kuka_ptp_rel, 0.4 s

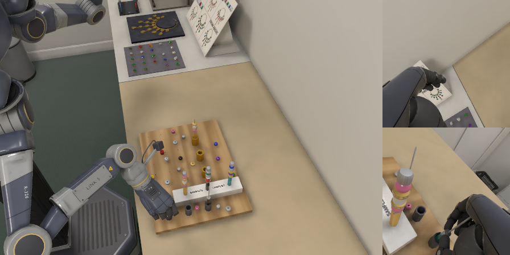R joints 84 52 -112 114 7 -87 102, 417 -336 78, 15 5 -99, 50 -87 3, 1, tips 18 34 106, 18 56 108, 6 44 72, -10 41 63, -21 40 57. L joints 47 76 -28 93 51 -115 13, 505 338 417, 0 0 -100, -100 0 0, 96, tips 15 12 123, 21 -106 124, 4 -106 125, -13 -107 122, -28 -104 102. Torso joints 627. Base. Camera 390 -814 974, 15 65 -74, 97 -23 -1

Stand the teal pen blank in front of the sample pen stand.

R: PTP_REL {A1 0.01, A2 0.26, A3 0.50, A4 0.74, A5 0.43, A6 -0.68, A7 -0.27}
R: GRIP(0.0)
R: SET_thumb({thumb_x 0.1, thumb_y 1.6, thumb_z -0.7})
R: SET_index({index_x 0.1, index_y -1.4, index_z -0.7})
R: SET_middle({middle_x 0.1, middle_y 0.2, middle_z -4.4})
R: SET_ring({ring_x 0.3, ring_y 0.0, ring_z -3.8})
R: SET_little({little_x 0.0, little_y 0.3, little_z -2.8})
